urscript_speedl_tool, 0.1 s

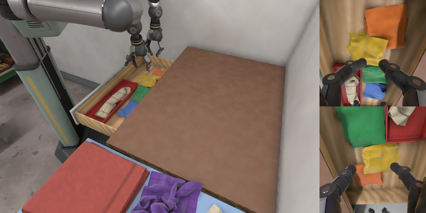R -110 576 911, 7 99 12, -89 1 45, 59, tips 0 -38 151, 23 93 137, 0 38 152, -23 92 137. L -42 577 1054, -6 99 -12, 89 0 -45, 19, tips 0 19 145, 23 -103 129, 0 -18 147, -23 -101 131. Base. Camera 1429, -1 70 71, 100 2 0

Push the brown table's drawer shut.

speedl(in_tool([0.000, 0.000, 0.000, 0.00, 0.00, 0.00]), a=5) # right
rq_move(0) # right
set_thumb([0.000, -0.013, -0.003]) # right
set_index([0.000, -0.028, 0.013]) # right
set_middle([0.000, 0.020, -0.006]) # right
set_ring([0.000, 0.000, 0.000]) # right
speedl(in_tool([0.000, 0.000, 0.000, 0.00, 0.00, 0.00]), a=5) # left
rq_move(214) # left
set_thumb([0.000, 0.000, 0.000]) # left
set_index([0.000, 0.000, 0.000]) # left
set_middle([0.000, 0.000, 0.000]) # left
set_ring([0.000, 0.000, 0.000]) # left
set_base([0.000, 0.000, 0.00])
